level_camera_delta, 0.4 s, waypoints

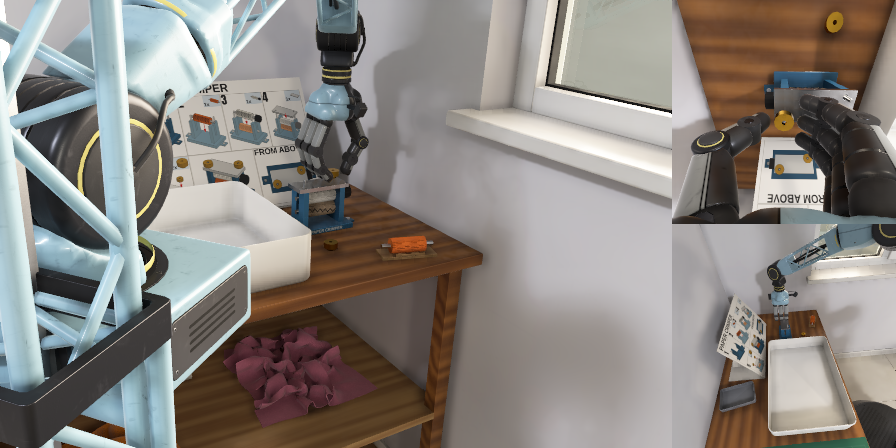R 11 400 1364, 0 100 0, -87 0 -49, 36, tips 0 -31 175, 30 28 178, 0 28 178, -30 28 178. Camera 522, 2 36 93, 100 -4 0

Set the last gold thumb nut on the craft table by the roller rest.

R501500500500587500499t500500500i500500500m500501500r500500500
